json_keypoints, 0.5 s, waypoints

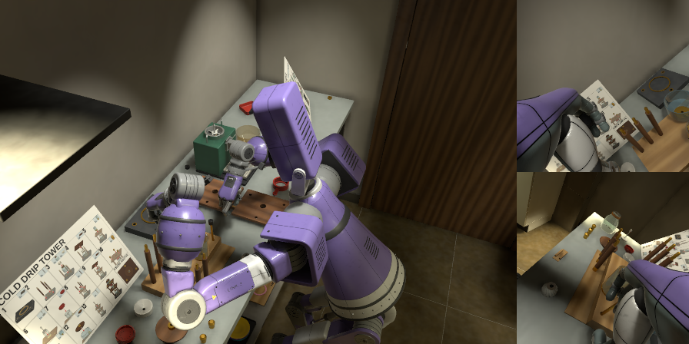R 387 -87 147, 0 0 -100, 7 100 0, 28, tips 16 17 107, 16 76 108, 7 44 74, -10 40 66. L 418 250 384, 0 0 -100, -99 15 0, 43, tips 15 -18 124, 24 -75 126, 6 -76 125, -10 -40 66. Base. Camera -170 977 1313, 30 -71 -64, -92 -40 1
{"right": {"points": [386.7, -86.2, 267.4, 385.3, -110.6, 147.5, 388.4, -63.1, 147.2], "thumb": [15.9, 17.4, 106.6], "index": [16.3, 76.5, 108.1], "middle": [6.6, 43.5, 73.8], "ring": [-9.7, 40.3, 66.1]}, "left": {"points": [418.0, 250.7, 504.4, 387.4, 255.1, 384.3, 449.3, 245.8, 384.5], "thumb": [14.6, -17.7, 124.0], "index": [23.6, -75.1, 125.6], "middle": [6.1, -75.6, 125.1], "ring": [-9.9, -40.2, 66.2]}, "base": [0.0, 0.0, 0.000]}

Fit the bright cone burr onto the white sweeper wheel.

{"right": {"points": [307.2, -17.1, 226.6, 318.0, -38.4, 106.6, 297.1, 4.6, 106.6], "thumb": [15.8, 17.2, 106.5], "middle": [6.6, 43.9, 73.3], "ring": [-9.7, 39.7, 65.8]}, "left": {"points": [417.9, 250.7, 504.4, 387.6, 255.0, 384.3, 449.0, 245.8, 384.5], "thumb": [14.7, -18.6, 124.0], "index": [23.6, -74.5, 125.6], "ring": [-9.9, -40.2, 66.3]}, "base": [-0.1, 0.0, 0.000]}
